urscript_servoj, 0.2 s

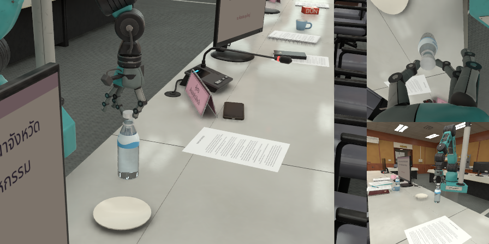R joints -66 23 129 0 28 -143, 167 326 189, 0 -1 -100, -87 -49 0, 25, tips 0 -21 121, 19 66 122, 0 19 123, -19 65 122. Camera 1225 -114 650, -80 46 -39, 48 88 5
servoj([-1.1533, 0.4064, 2.2590, 0.0081, 0.4835, -2.5027])
rq_move(195)
set_thumb([0.000, -0.021, 0.121])
set_index([0.019, 0.066, 0.122])
set_middle([0.000, 0.019, 0.123])
set_ring([-0.019, 0.065, 0.122])

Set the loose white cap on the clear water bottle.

servoj([-1.1542, 0.4146, 2.2628, 0.0080, 0.4706, -2.5019])
rq_move(231)
set_thumb([0.000, -0.011, 0.118])
set_middle([0.000, 0.004, 0.117])
